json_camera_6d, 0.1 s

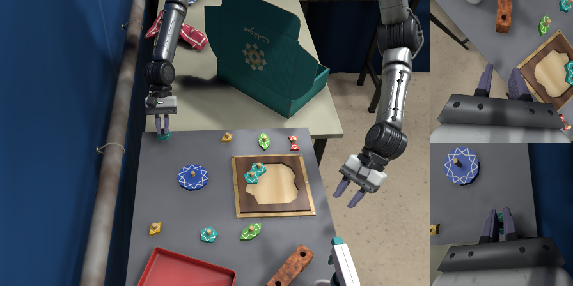R -163 -42 1284, 4 98 17, -100 4 -4, 12. L 334 140 1045, -47 84 28, -69 -54 48, 32. Base. Camera 997, 0 -66 -75
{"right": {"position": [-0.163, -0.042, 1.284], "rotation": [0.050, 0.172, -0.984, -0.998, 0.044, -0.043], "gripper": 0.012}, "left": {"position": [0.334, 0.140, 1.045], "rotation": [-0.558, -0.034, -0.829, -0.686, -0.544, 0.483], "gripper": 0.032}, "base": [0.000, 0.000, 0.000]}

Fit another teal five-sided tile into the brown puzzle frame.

{"right": {"position": [-0.135, -0.042, 1.254], "rotation": [0.114, 0.161, -0.980, -0.989, 0.115, -0.096], "gripper": 0.000}, "left": {"position": [0.335, 0.140, 1.045], "rotation": [-0.558, -0.034, -0.829, -0.686, -0.544, 0.483], "gripper": 0.032}, "base": [0.000, 0.000, 0.000]}
